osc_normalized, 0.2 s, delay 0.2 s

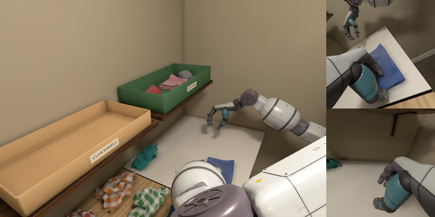R 649 -258 905, 18 39 -90, 96 -25 8, 44, tips 21 26 153, 30 90 155, 6 90 154. L 473 126 809, 3 -14 -99, -22 97 -14, 44, tips 21 -26 153, 30 -90 155, 6 -90 155. Base. Camera 200 774 1518, 57 -71 -41, -79 -61 -5

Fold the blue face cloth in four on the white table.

[0.000, 0.000, 0.000, 0.000, 0.000, 0.000, 0.26, 0.000, 0.000, 0.000, 0.000, 0.000, 0.000, 0.000, 0.000, 0.000, 0.002, -0.004, -0.013, 0.000, 0.000, 0.000, 0.27, 0.000, 0.000, 0.000, 0.000, 0.000, 0.000, 0.000, 0.000, 0.000, 0.000, 0.000, 0.000]
